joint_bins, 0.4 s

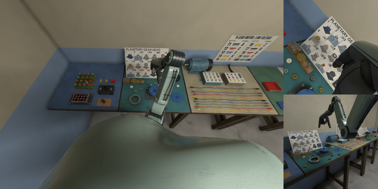R joints 42 27 120 27 -115 -24, 528 -276 1213, 0 0 -100, 100 0 0, 81, tips 20 -13 147, 20 121 150, 8 53 95, -13 48 82. Torso joints 808. Base. Camera 93 -23 1772, 48 -17 -86, -33 -94 0

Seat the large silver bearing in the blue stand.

129 126 124 124 134 125 161 128 133 129 128 120 129 128 128 124 128 128 128 128 128 128 128
